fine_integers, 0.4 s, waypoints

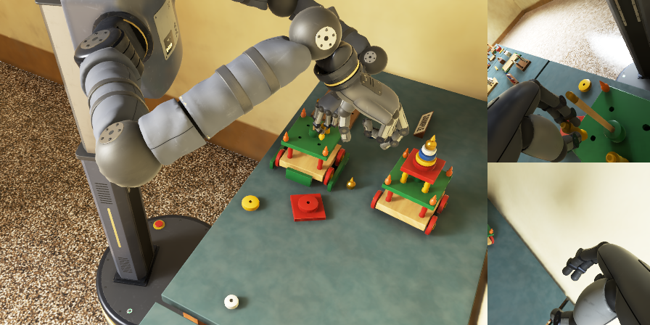R 559 -350 536, 0 0 -100, 100 0 0, 48, tips 15 16 124, 23 78 125, 6 79 125, -10 40 66, -21 39 59. L 511 67 188, -9 -8 -99, 74 66 -12, 5, tips 15 -35 124, 23 -54 125, 6 -56 125, -10 -42 57, -22 -41 52. Base. Camera 447 -990 1101, -10 69 -71, 99 15 0
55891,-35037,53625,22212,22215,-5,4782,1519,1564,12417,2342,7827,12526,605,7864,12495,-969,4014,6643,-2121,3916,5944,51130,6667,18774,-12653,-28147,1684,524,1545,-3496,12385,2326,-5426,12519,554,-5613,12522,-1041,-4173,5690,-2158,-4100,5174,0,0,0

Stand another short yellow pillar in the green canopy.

55922,-35039,53616,22210,22214,-3,4796,1531,1551,12416,2339,7834,12524,602,7785,12544,-976,4087,6611,-2067,3916,5944,50979,6751,18254,-12699,-28119,1665,0,1600,-4162,12194,2254,-5166,12426,552,-5255,12357,-1018,-4161,5690,-2137,-4149,5117,-4,0,-3
